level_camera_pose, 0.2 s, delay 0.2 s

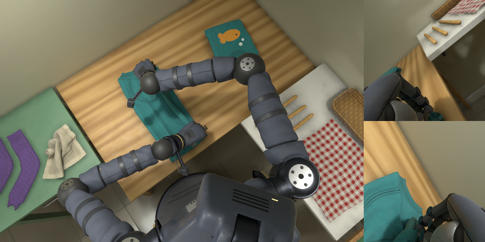R -122 1093 473, 28 94 19, -68 6 73, 0, tips 16 50 120, 24 57 126, 3 55 125, -13 49 122, -28 51 110. L 77 1144 245, 25 95 17, -79 30 -53, 0, tips 12 -49 121, 20 -54 126, 2 -57 126, -13 -48 122, -27 -50 110. Base. Camera 1990, 0 96 26, 100 0 0
R469773368528594519432506573000t500500500i500500500m500500500r500500500l500500500 L519786311525595517421530447000t500500500i500500500m500500500r500500500l500500500 B500500500

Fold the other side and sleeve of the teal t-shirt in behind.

R465779366535590524427510568000t503524485i495477490m502491495r500501500 L518788311533592522424540449000t507475485i500521490m502513493r500499500
